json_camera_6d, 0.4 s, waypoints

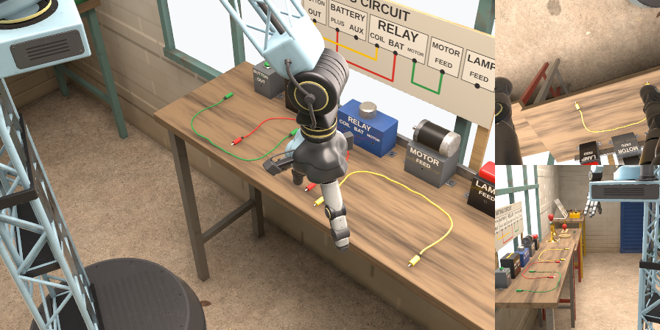R 132 77 1118, 8 75 66, -36 -60 72, 152, tips 0 -93 176, 30 121 160, 0 90 178, -30 121 160. Base. Camera 1114, -7 -75 -66
{"arm": {"position": [0.132, 0.077, 1.118], "rotation": [-0.930, 0.292, -0.224, -0.361, -0.597, 0.716], "gripper": 0.152, "thumb": [0.000, -0.093, 0.176], "index": [0.030, 0.121, 0.160], "middle": [0.000, 0.090, 0.178], "ring": [-0.030, 0.121, 0.160]}, "base": [0.000, 0.000, 0.000]}

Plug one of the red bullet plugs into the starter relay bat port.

{"arm": {"position": [0.132, 0.077, 1.118], "rotation": [-0.930, 0.292, -0.224, -0.361, -0.597, 0.716], "gripper": 0.152, "thumb": [0.000, -0.092, 0.176], "index": [0.030, 0.125, 0.156], "middle": [0.000, 0.090, 0.178], "ring": [-0.030, 0.125, 0.156]}, "base": [0.004, 0.000, 0.011]}
